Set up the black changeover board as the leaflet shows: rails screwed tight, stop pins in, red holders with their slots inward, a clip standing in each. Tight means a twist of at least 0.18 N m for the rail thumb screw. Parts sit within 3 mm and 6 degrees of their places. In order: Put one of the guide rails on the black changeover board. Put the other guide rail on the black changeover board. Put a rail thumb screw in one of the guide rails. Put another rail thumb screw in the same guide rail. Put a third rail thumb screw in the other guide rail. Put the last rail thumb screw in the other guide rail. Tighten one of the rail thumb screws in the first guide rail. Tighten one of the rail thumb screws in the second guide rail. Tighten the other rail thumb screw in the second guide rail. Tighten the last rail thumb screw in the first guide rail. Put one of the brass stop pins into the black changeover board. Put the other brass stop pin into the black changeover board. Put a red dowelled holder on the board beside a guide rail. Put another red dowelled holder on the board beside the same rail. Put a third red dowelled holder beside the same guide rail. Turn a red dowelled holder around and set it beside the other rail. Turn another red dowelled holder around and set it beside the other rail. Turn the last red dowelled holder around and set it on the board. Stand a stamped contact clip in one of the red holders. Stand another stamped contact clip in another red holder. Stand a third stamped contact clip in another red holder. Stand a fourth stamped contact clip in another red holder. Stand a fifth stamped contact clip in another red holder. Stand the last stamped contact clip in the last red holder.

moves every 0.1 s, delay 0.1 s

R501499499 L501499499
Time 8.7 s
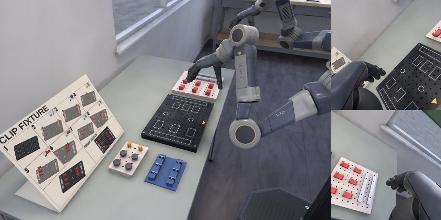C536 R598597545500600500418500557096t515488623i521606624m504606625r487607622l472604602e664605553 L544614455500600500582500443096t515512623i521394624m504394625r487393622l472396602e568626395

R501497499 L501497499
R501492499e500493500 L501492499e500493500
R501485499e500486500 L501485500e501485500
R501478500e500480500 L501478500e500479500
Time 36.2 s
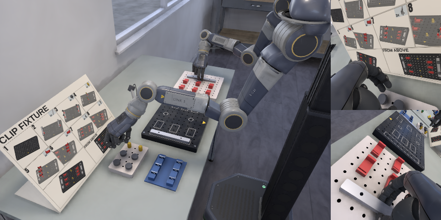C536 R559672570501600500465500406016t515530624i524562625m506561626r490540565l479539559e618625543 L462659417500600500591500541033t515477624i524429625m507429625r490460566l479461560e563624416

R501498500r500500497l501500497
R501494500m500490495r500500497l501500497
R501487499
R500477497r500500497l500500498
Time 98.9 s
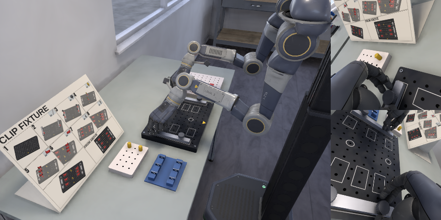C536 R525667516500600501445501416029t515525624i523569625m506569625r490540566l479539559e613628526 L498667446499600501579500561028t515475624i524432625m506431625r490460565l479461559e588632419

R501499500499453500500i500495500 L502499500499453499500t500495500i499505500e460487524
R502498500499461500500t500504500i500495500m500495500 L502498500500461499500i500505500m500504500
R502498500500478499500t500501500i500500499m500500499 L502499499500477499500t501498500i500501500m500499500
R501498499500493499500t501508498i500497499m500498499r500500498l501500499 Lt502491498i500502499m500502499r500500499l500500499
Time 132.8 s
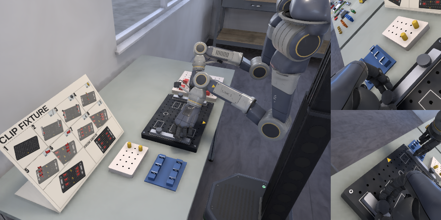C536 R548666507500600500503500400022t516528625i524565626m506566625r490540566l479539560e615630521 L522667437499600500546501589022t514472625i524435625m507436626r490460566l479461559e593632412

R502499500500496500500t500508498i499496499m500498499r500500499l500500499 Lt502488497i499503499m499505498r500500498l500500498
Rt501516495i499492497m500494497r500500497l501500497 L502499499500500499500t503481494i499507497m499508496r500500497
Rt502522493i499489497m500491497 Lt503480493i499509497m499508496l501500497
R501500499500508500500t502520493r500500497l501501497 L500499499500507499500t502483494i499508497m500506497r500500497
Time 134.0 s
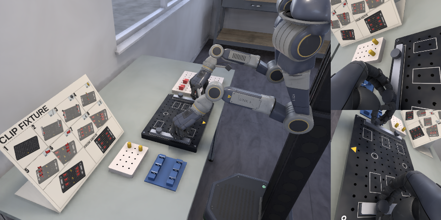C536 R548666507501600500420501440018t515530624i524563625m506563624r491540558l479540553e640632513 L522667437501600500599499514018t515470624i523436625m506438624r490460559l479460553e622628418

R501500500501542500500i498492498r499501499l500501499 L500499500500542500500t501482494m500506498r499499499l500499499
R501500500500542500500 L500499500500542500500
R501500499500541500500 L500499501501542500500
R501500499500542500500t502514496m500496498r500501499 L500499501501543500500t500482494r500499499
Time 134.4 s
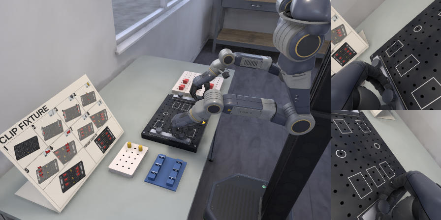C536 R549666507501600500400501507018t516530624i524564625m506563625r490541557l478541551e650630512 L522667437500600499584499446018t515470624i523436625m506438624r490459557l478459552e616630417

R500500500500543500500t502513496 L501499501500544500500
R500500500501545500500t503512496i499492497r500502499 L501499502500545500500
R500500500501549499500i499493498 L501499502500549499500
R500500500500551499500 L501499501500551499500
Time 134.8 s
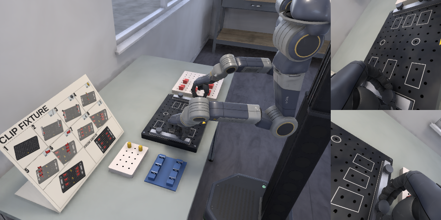C536 R548666507500600500420500560018t515530624i524563625m506563624r490542556l478542551e643631515 L521667437499600499540500408018t515470624i523436625m506438625r490458556l478458551e603632417

R501499501500547500500t504517495i498491497m500494498 L501499501500547499500
R501499501501538500500t503513496i499493498m500496498 L502498501500538499500t500487496i499506498m500504498
R501499501500521499500t501504499i500498499m500499499 L502498501500521499500t500496499i500502500m500501500
R501499501499502499500t500499500i500501500m500501500 L502498501499503499500t500501500i500499500m500499500
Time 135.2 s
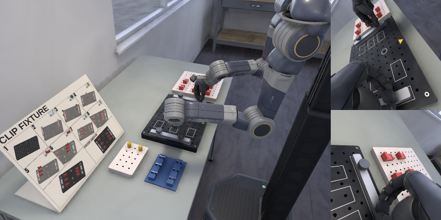C536 R548667507499600501476499597018t515530624i524563625m506563624r490543556l478542551e623632517 L521667437499600501474500404018t515470624i523436625m506438625r490458556l478458551e584631415

R501499501499483499500t501498500i500503500m500503500 L502498501499483499500t499502500i500498500m500498500
R501499501500467499500t501497500i500504500m500504500 L502499500499467500500t499503500i500497500m500497500
R502500501500455499500 L503500500499456500500m500497500
R502500501500450500500m500501500 L503500500500450500500i500499500
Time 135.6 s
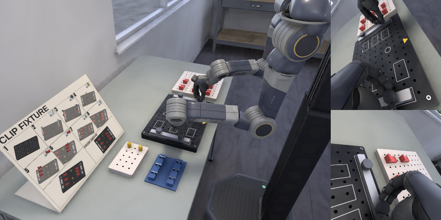C536 R548666507501600500448500586025t515526624i524567625m506567624r490543556l478542551e635632517 L521667437500600500503500400024t514473624i524433625m506435625r490458556l478458551e594632416

R502500500499452501500t500499500i500501500m500500501r500499502l500499502 L502500500500451500500i500501500
R501500500499455500500m500501501r500498506l500499503 L502500499500455500500m500498500r500501501l500501501
R500500501500457500500i499501500r500499504l501497504 L501500500500457500500t501501500i500499500r500503503l500501504
R500500502500458501500r500498506l501499505 L501501500500458500500r500501506l500501503e534492502
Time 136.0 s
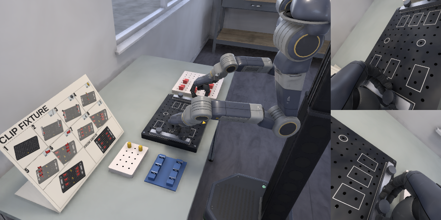C536 R549666507502600500407502538027t515526624i524568625m506568625r490542558l478541553e648631513 L522667437500600500562500422026t514474624i524433625m506433625r490458556l478459551e610631417

R501500501499458501500r500499505 L501501500499459500500m500499500r500501505l501502504
R501499500499459501500l500500503 L502500500499459500500l501502503
R500499500499459501500r500500502 L502499501500459501500r500500502l501501503
R500499500499458500500r500500501l500500502 L501500501500458501500r500500502
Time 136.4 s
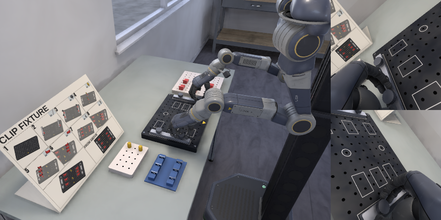C536 R548667507501600500403501475028t515525624i523569625m506568625r490540565l479539558e648631511 L522667437501600500597499474028t515475624i524432625m506432625r490460562l479461556e621628417

R500500500500457500500 L501500500500457500500r500500502l500500502
R500500500500456500500 L500500500500456500500r500500502
R501500499500453500500 L500500500500454500500r500500502
R501499499499451500500t500501500i500499500m500498500 L501500499499451499500t500498500i500501500m500501500l500500501
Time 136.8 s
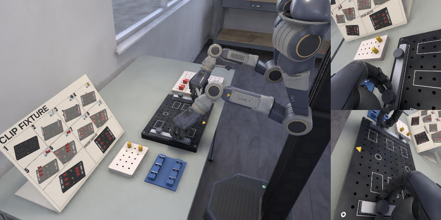C536 R548667507500600500438501421028t515525624i523569625m506568625r490540566l478539560e634632514 L522667437500600501592500538028t515475624i524432625m506432625r490460565l479461559e618629416

R501499500499454499500t500504500i500496500m500496500 L501500498499453499500t500496500i500504500m500504500
R501499500500460499500 L501499498499459500500
R501500500500474500500t500504500i500496500m500496500 L502499499499474499500t500496500i500504500m500504500
R502499499500490500500t500501500i501500500m500500501 L502499499500490499500t500499500i500499500m500499500
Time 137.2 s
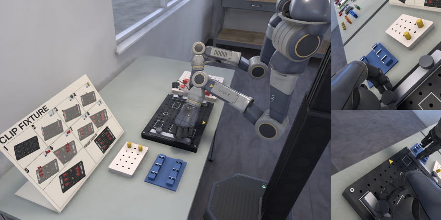C536 R548666507500600500502500400023t515528624i523566625m506565625r490540566l478539560e616630521 L521667437499600500547501588023t515473624i524435625m506435625r490460566l478461560e595632412

R502499499t501508498i500496499m500497499r500500499l500500498 Lt501493498i500501499m500502499r500499499l501499499
Rt501515496i499493498m500494497r500500497l501500497 Lt502485496i499505499m500505498r500500497l501500497
Rt502517495i498493498m500493497 L501499499500500499500t502479494i499509498m500508497
Rt502518494i499493498m500493497r500500497l501501497 Lt501481494r500500497l501500497
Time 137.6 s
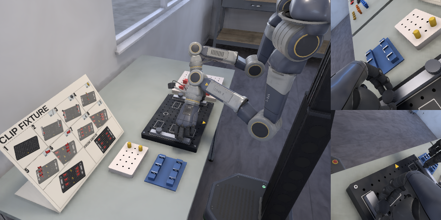C536 R548666507500600500511500401019t515529624i524564625m506563625r490540565l478539558e614630521 L522667437499600500539501592020t515471624i524435625m506436624r490460565l479461558e591632412

R501499499500506500500r500500497 L501500499500506500500t501480493i498510497m500508497r500500497l501500497
R501499499501521500500t502519494i499491497m499491497l500500498 L501500499500521500500i498510497r500500497
R501499499501535500500i498490497r500500497l500500498 L501500499501535499500r500500497l500500498
R501500499500545501500t503519494l500500498 L501500499501545500500r500500497l500500498
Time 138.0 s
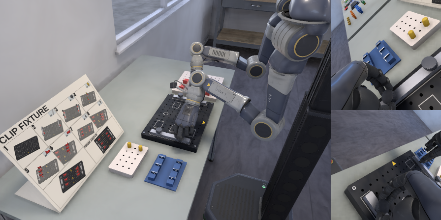C536 R548667507501600500489500401018t514530624i524563625m506563625r490540561l479540555e621631519 L522667437500600500558500581018t515469624i523436625m506437624r490460561l480461555e603632413

R501500500500549501500 L500500499500549500500
R501499500500547500500i499492498m500493497r500501498l500501498 L500500500500548501500
R500500500501545500500 L500500500500545501500r500499498l500499499
R500500500501544500500 L500500499500543501500
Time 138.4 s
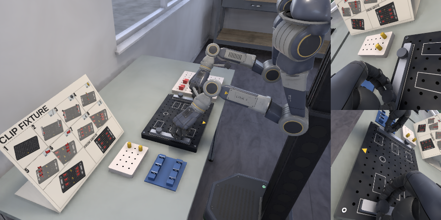C536 R548667507501600500427500432018t514530624i524563625m506562625r490541558l478541553e639632513 L522667437501600500597499523018t515469624i524436625m506437624r491460558l479461553e621628418

R501500500500542500500t503518494r500501498l500501499 L500500499500542501500
R501500500501541500500t502517495l500501499 L500500500500542500500r499499499l500499499
R501500500501542500500 L500500500500542500500
R501500499500542500500t502516495m500493497r499502499 L500499500500542500500
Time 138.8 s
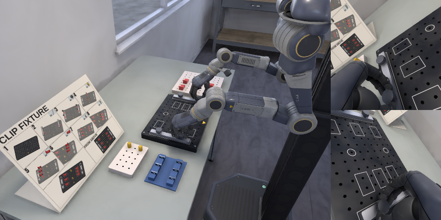C536 R548667507501600500401501489018t515530624i524564625m506563625r490542556l478542551e650630512 L522667437501600499592499461018t515469624i524436625m506437624r490459557l479460552e619629417

R501500499500542500500i498492498 L500499501500542500500r500498499l500499499
R501500500501543500500m500493498 L500499501501543500500
R501500500501544500500 L500499501501545500500
R500500500500548500500 L501499501500549499500
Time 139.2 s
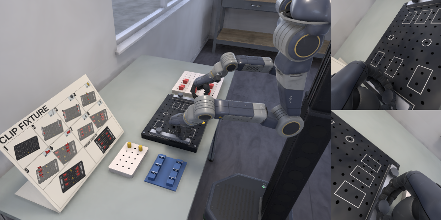C536 R549666507501600500410501544018t514530624i524564625m506563625r490543556l478542551e647631514 L521667437500600500557500418018t515470624i524436625m506437624r490457556l478459551e608631417

R500500500500552499500t503515496i499493498 L501499502499552499500
R501500501501548499500t503514496m500494497 L501499502500548499500
R501500501501539499500t502510497i499495498m500495498 L501499501500539499500t501485496i499507498m500506498
R501499500500522499500t501504499i500499500m500499500 L502499501500523499500t500495499i500502500m500502500
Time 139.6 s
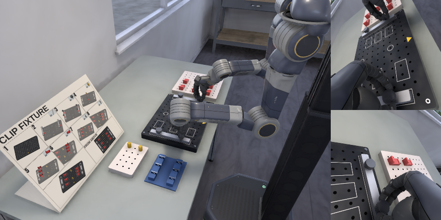C536 R548667507499600500463500593018t514530624i523563625m506563625r490543556l478542551e627632517 L521667437499600500487500401018t516470624i524436625m506438624r490457556l478458550e588632416

R501499501499504499500t500500499i500501500m500501500 L502499501499505499500t499501500i500499500m500499500
R501500501499485499500t500498500i500502500m500502500 L502499501499485499500t499502500i500498500m500497500
R501500501499469499500t501498500i500504500m500503500 L502499500499468500500t499502500i500497500m500496500
R502500500499457500500t500498500i500504500m500504500 L502500500500457500500m500497500
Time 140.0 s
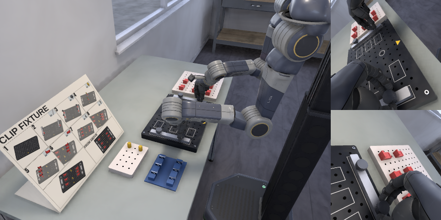C536 R548667507500600500465500594023t514527624i524565625m506565625r490543556l478542551e628632517 L521667437500600500485500401023t516473624i524434625m506436624r490457556l478458550e589632416

R502500500500450500500t500498500 L503500500500451500500t500501500
R502499501500450500500m500502500r500499501l500499501 L503499500500451500500
R501499501500454501500t501499500m500501500r500499502l500500503 L501499500500454500500
R500500501499457501500r500498506l500499504 L500500500500457500500t500501500i500499500m500499500r500502504l501502502
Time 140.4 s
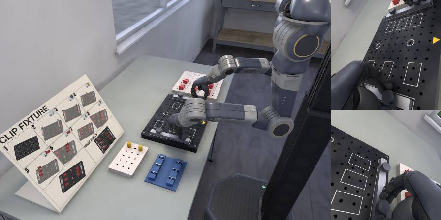C536 R549666507502600500412502547028t514525624i524568625m506568625r490543556l478542551e648631513 L522667437500600500554500416026t515474624i524433625m506434624r490457556l478458550e609631417

R500500501499458501500r500499504l501498506 L501501500500458500500m500498501r500501504l501502505e535491503
R500500501500458501500r500499506 L501500500499458500500t500501500r500502507l500501504
R501500500500459501500r500499505l501499502 L501500500499459500500l500501506
R501499500499459501500r500498503l500500502 L502500501500459501500t500501500r500500504
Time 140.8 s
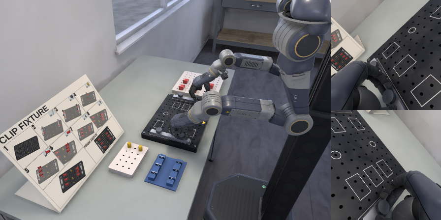C536 R548667508501600501401501484028t515525624i524568625m506568625r490541563l478540558e648631511 L521667437501600500594499466028t515474624i524432625m506432625r490459561l478460555e621628417

R500499500499458500500r500500502 L502500500500458501500r500500502l501501504
R500499499500457500500r500500501 L501499500499458500500r500500502
R500499499500457500500 L500500500499457500500
R500500500499454500500l501499501 L500500500500454500500r500500501
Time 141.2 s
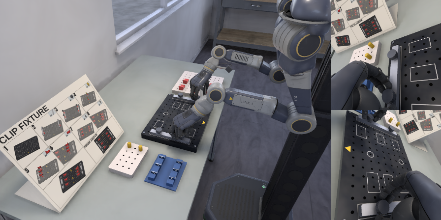C536 R548666507500600501425501434028t515525624i524568625m506568625r490540565l478540559e639632513 L522667437501600500598499520028t515475624i524432625m506432625r490459565l479461559e621628417

R501500500499450499500i500499500m500498500 L501500500500450500500t500499500i500502500m500502500r500500501
R501500500500453499500t500504500i500496500m500495500 L501500499499452500500t500495500i500505500m500505500
R501499499500459500500 L501499498499459499500m500505500
R502499499500473500500i500496500m500496500 L502499498500473499500t500496500i500504500m500504500
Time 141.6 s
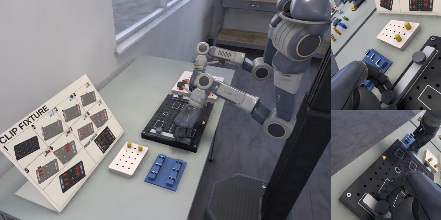C536 R548667507500600500486500401026t515526624i524567625m506567625r490540566l479539560e620631519 L522667437499600500560501580025t515474624i524434625m506434625r490459566l479461560e601632413

R502499500500489500500t500499500i500499500m500499500 L502499499500489499500t500496499i499502499m500502499
Rt501507498i500496499m500497498r500500499l500500499 Lt502487496i499505498m500505497r500500498l500499498
Rt502516496i499493498m500493497r500500497l501500497 Lt503480493i498508497m499508496r500500497l501500497
Rt502520494i499491497m500491496 Lt502482494l501500497
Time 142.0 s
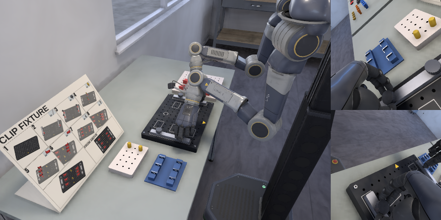C536 R548666507500600500511500401020t515528624i524564625m506563625r490540565l479539559e614629522 L522667437499600500539500592019t515471624i524437625m506437625r490459565l479461559e591632412

R501500500500512500500r500500497l501501497 L501499499500511499500t502481494i498510497r500500497l501500497
R501500499500528500500t502519494i498490497m499490496r500500497l501500497 L501499499500527500500t502482494i499509497r500500497
R501499499501540500500 L501499499501540500500t502488497i500507499m501504499l500500498
R501500499501547500500r500500497l500500498 L501500500501548500500t501487496i499507498r500500497l500500498
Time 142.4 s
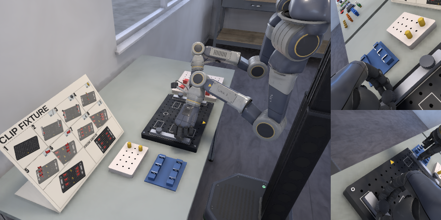C536 R548667507500600500483500401018t515530624i524563625m506562624r490540561l479539555e623631518 L522667437500600500563500578018t515470624i523437625m505438624r490460561l479461555e606632414

R501500500500548500500r500501497l500500498 L501500500500549501500t501485495i499508497m500505498l500500498
R501500500500546500500 L501500500500546501500t501483495i498509497m500507498r500499497l500499498
R500500500501544500500m500491497r500501498l500501498 L500500500500544501500i499510497m500507497
R501500500501543501500 L500499500500543501500t501482494l500499499
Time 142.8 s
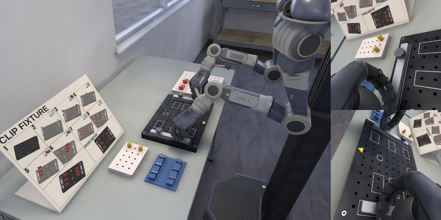C536 R548667507501600500428501430018t514530624i523563625m506562624r490540559l479539553e637632513 L522667437501600500597499525018t516470624i524436625m506437625r491460559l479461553e621628418

R501500501501542501500 L501499500500542500500t501480494i499511497m500508497r499499498l500499499
R501500500500541500500t502515495i499493498m500493497r500501499l500501499 L500499500501541500500t500481494i498511497
R501500500500542500500t502516495i499492498m500492497 L500499501501542500500t500482494r499499499l500499499
R501500500500542500500l500501499 L500499501501542500500t500484495i498510497m499507497r500498499l500499499
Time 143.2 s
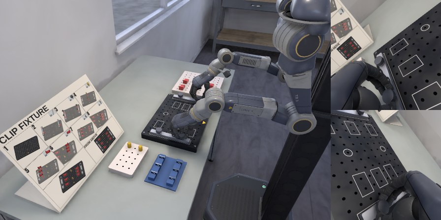C536 R548667507501600500401501488018t515530624i523563625m506562625r490541557l478541552e649630512 L522667437501600499593499462018t516470624i525436625m507437625r490458556l478459552e620628417

R501500500500542500500r499501499 L500499501501543500500t500485495
R501500500501543500500t502515496 L501499501501544500500i498509497
R501500500501546500500i499493498m500493497r499501499 L501499501501546500500m500506498
R501500500500551500500t502514496 L501499501500550499500
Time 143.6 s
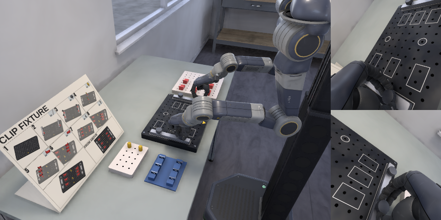C536 R548667507501600500413501550018t515530624i524563625m506562625r490542556l478542551e646631514 L521667437499600499551500414018t516470624i524436625m506438625r490457556l478458551e606631417

R501500500500550500500 L501499501500550499500
R501500500500545499500t502513496r500501500 L501499501500545499500
R501499500500533499500t501508498i499497499m500496499 L501498501500533499500t500491498i499505499m500503499
R501499500500515499500t500501500i500499500m500499500r500499500 L501498501500516499500t500499500i500501500m500501500
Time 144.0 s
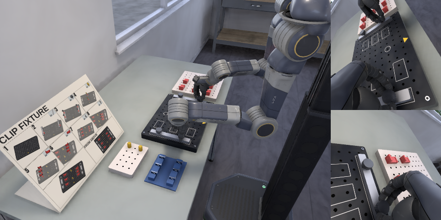C536 R548667507500600500474500597018t514529624i524563625m506562625r490543556l478542551e622631518 L521667437499600500476499403018t516470624i524436625m506438625r490457556l478458551e584631415

R501500500500496499500t501499500i500502500m500501500r500499500 L502499501500497499500t500501500i500499500m500498500
R501500501499478499500t501498500i500503500m500503500 L502499501500478500500t499502500i500497500m500497500
R502500501499463499500t501497500i500504500m500504500 L502499500500463500500t500503500i500496500m500496500
R502500500499453500500 L502499500500453500500
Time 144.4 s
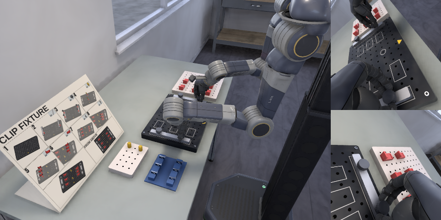C536 R548667507501600500459500591023t515527624i524565625m506565625r490542556l478542551e631632517 L521667437500600499491499400023t515473624i524434625m506435625r490457556l478458551e591632416

R501500500499450501500i500503500m500503500r500500501l500499501 L501499500500450500500i500499500m500497500r500501501l500501501
R501500500500452501500r500498503 L501499500500453500500t500501500r500501502
R501499501500455501500r500499506l501498505 L501500500500456501500r500502506l500501504
R500500501500457501500m500501500l501499504 L501500500500457501500t499501500i500499500r500501504l501501503
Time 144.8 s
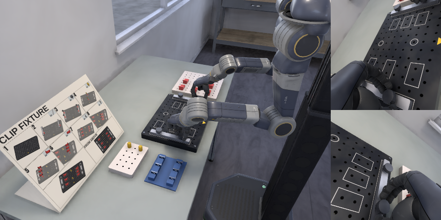C536 R549667507501600500412501548028t515525624i524568625m506568625r490541557l478541552e646631514 L522667437501600499552499415028t516474624i524432625m506432625r490457557l478459551e606631417

R500500501499459501500r500500503l501498504 L501500501500458500500r500502507l501501506e533492504
R500499501499459500500r500500502l500500504 L501500501500459500500r500501505
R500499501499458501500r500500502 L501500501500459501500l500501504
R500499500499458501500r500500502 L501500501500459501500r500500502l500500502
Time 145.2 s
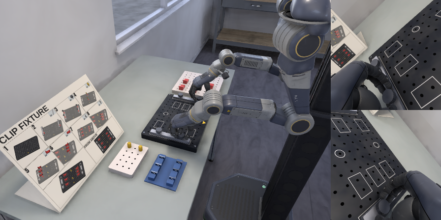C536 R548667507502600500401502486029t515525624i524569625m506569625r490540562l479539557e649630511 L522667437501600500593499464029t515475624i524431625m506432625r490460564l479460557e620628418

R500499500499458501500r500500502l501500501 L501499500500458500500
R500499500500457500500r500500502 L501500500500457500500
R500500499500456500500 L501500500499455500500
R501500499499453500500 L501500500499452499500
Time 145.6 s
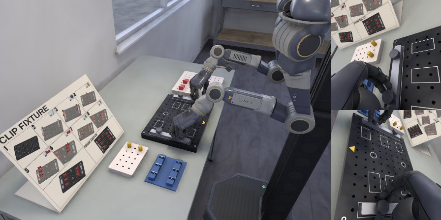C536 R548667507500600500430501429029t515525624i524569625m506569625r490541565l479539559e637632514 L522667437500600501596500527029t515475624i524431625m506432625r490460566l478461559e621628418

R501500500500451500500t500504500i500495500m500495500 L500500499500451500500t500495500i500505500m500504500
R501499500500455500500 L500499498499455500500
R501499499500464499500t500504500i500495500m500495500 L502499498499463499500i500505500m500504500
R501499499500480499500t500502500i500499500m500499500 L502499499500479499500t500499500i500501500m500501500
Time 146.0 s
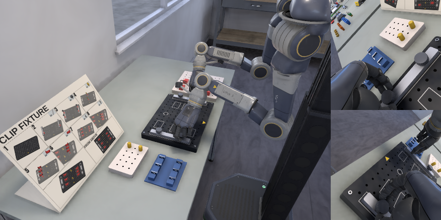C536 R548667507500600500500500400022t515528624i524565625m506565625r490541566l479539559e616630521 L521667437499600500550501587022t515472624i524435625m506435625r490460566l478461559e594632412

Rt501507498i499497499m500497499r500500499l500500499 L502499499500493499500t501491498i499504499m500503499r500500499l501500499
R502499500500499500500t501513496i499494498m500495497r500500497l500500497 Lt502483495i499507498m500507497r500500497l501500497
Rt501512497m500495498 Lt502479493i499509497m500509496
Rt501512497i499494498r500500497 Li499510497r500500497
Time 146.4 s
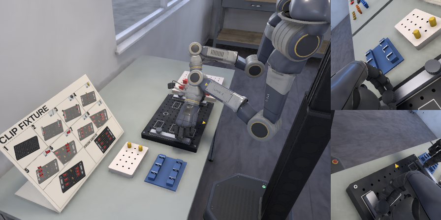C536 R548667507500600500511500401019t515529624i524564625m506563625r490541565l479539558e614629522 L522667437499600500539501592019t515471624i524436625m506436625r490460565l479461558e591632412

R501499499500504500500m500495498r500500497l501501498 L501499499500504499500t502480494i498511497m499509497r500500497l500500498
R502499499500518500500t502514496i499492498m500494498l501501498 L501499499500518500500l500500498
R502499500501533500500r500500497l501501498 L501500499501533500500r500500497l500499498
R502500500501543500500t502515496m500494498l500500498 L501500500501543500500t502481494i499509497m500507497r500500497l500499498
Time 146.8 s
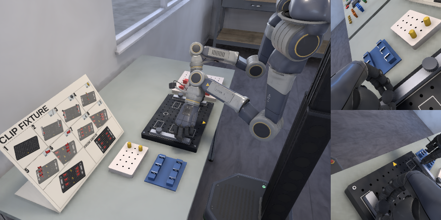C536 R548667507501600500499500400018t514530624i524564625m506562625r490540561l479540555e617630521 L522667437500600500550500587018t515470624i524437625m506438624r490460561l479460555e596632412

R501500500500549500500t503518495i498491498m499492497r500501497l500500498 L501500500500549500500t501484495i499508497m501505498l500499498
R501499500500548500500t504519494i498491497l500500498 L501500500500548501500t500486496i499507498r500499497l500499498
R501500500501545501500m499491497r500501498l500501498 L501500500500545501500t500487496m500504498l500499498
R501500500501543501500t504516495i499491497m500492497r500501498 L501500500500544501500t500488496
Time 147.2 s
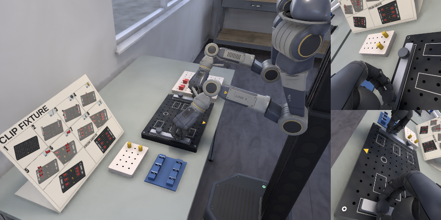C536 R548667507501600500429501429018t514530624i524563625m506562625r490541558l479540552e639632513 L522667437501600500596499527018t515470624i524436625m506437625r490459558l478459552e621628419

R501499500501543500500 L500500500500543501500r499499499
R501500500501542500500t503515496i499492498m500493498r500501499l500501499 L500500500500542500500t500487496m500506498
R501500499501542500500t503514496r499501499 L500499500501542500500t500485495i498509497r499498499
R501500499500542500500m500494498 L500499500501542500500t500483495m500507498
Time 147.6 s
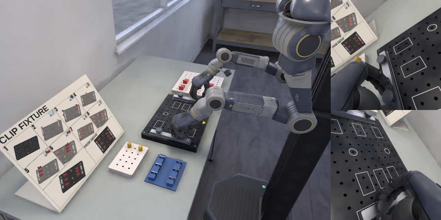C536 R548667508501600500401501486018t514530624i524564625m506562625r490542556l478542551e649630512 L522667437501600499593499464018t515470624i524436625m506437624r490458556l478458551e619629418

R501500499500542500500t503513497 L500499500501542500500t500484495
R501500499501542500500t503512497i498493498m500495498 L500499501501543500500
R501500499501543500500 L500499501501544500500
R501500499501547500500t502511497i499494498m500496498 L500499501501548500500
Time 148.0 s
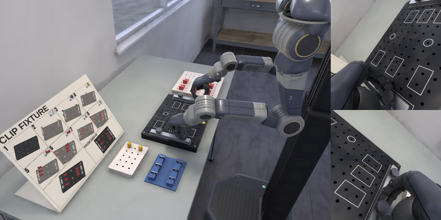C536 R548667508501600499409501541018t515530624i524563625m506562625r489543556l478542551e648631513 L522667437500600499560499420018t515470624i524437625m506437625r490457556l478458551e609631417

R501500499501551500500t502510497 L500499501500552499500
R500500500501548499500 L501499501500549499500
R500499500501542499500t502508498i499495499m500496499 L501499501501542499500t500487496i499508498m500505498
R501499500500526499500t501504499i500499500m500499500 L501498501501526499500t500494498i500503499m500502499
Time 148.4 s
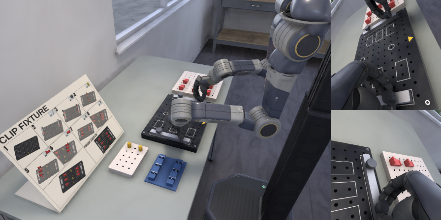C536 R548667507500600500459500591019t514529624i524563625m506562625r489543556l478542551e629632518 L521667437499600499491499400018t515470624i524437625m506437625r490457556l478458551e589632415

R501499500500508499500t501500500i500501500m500501500 L501498501500508500500t500501500i500499500m500499500
R501499500500488499500t501499500i500503500m500502500 L502499501500489500500t500502500i500498500m500498500
R501500500500471500500t501498500i500504500m500503500 L502499501500472500500t500503500i499497500m500497500
R501500500499458500500t501497500i500504500m500504500 L501499501500458500500t500503500i500497500m500497500
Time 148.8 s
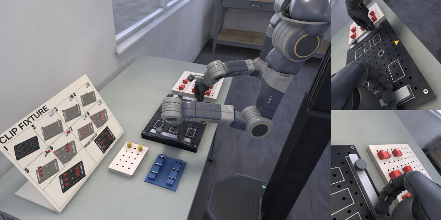C536 R548667507500600500467500595022t514527624i524565625m506564625r489543556l478542551e628632518 L521667437500600500482500402022t515472624i524435625m506436625r490457556l478458551e588632415

R502500500499450500500 L501499500500450500500i500498500
R502499501500450500500r500499502l500499501 L502499500500451500500t500501500r500500501l500500501
R501499501500454501500m500501500 L502499500500455500500i500499500m500499500r500502504
R500500501500457501500m500501500r500500505l501498505 L501500500500457500500m500499500r500501503l501502505
